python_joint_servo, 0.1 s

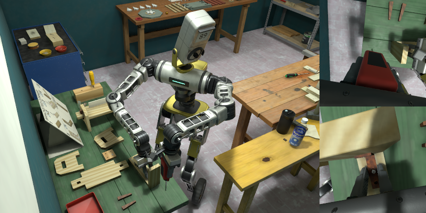R joints 76 13 -89 75 76 -66 2, 517 32 859, 16 27 -95, 87 -49 0, 20. L joints 107 20 -106 52 110 -88 -10, 597 162 1055, 6 -6 -100, -65 -76 1, 42. Torso joints 410. Base. Camera 1275 452 1988, -70 -34 -63, -45 90 1
right.servo_j([1.319, 0.224, -1.551, 1.305, 1.328, -1.156, 0.037])
right.gripper.move(0.020)
left.servo_j([1.873, 0.340, -1.848, 0.903, 1.921, -1.528, -0.175])
left.gripper.move(0.042)
torso.move(0.410)
base.move(0.000, 0.000, 0.000)

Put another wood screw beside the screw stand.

right.servo_j([1.318, 0.226, -1.552, 1.311, 1.326, -1.156, 0.041])
right.gripper.move(0.017)
left.servo_j([1.875, 0.341, -1.847, 0.905, 1.921, -1.529, -0.174])
left.gripper.move(0.032)
